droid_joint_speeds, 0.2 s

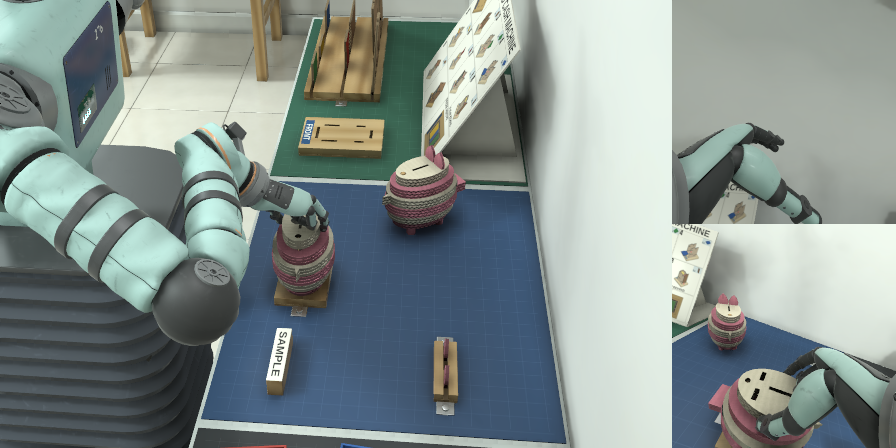R joints 62 39 -79 133 53 -108 160, 367 -8 122, 8 42 -90, 98 -21 -2, 36, tips 13 6 104, 13 73 105, 6 37 57. L joints 17 90 23 112 121 -54 78, 459 308 516, 29 -85 -44, -95 -25 -17, 81, tips 13 10 103, 18 -89 104, 3 -89 105. Torso joints 281. Base. Camera 520 -980 877, -8 79 -61, 100 9 -2

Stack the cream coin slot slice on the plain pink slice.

[-0.17, -0.04, 0.05, -0.06, -0.14, 0.02, -0.12, 0.73, 0.000, 0.000, 0.000, 0.000, 0.000, 0.000, 0.000, 0.000, 0.000, 0.00, -0.01, 0.00, 0.00, -0.01, 0.00, 0.00, 0.00, 0.000, 0.000, 0.000, 0.000, 0.000, 0.000, 0.000, 0.000, 0.000, 0.002, 0.000, 0.000, 0.00]
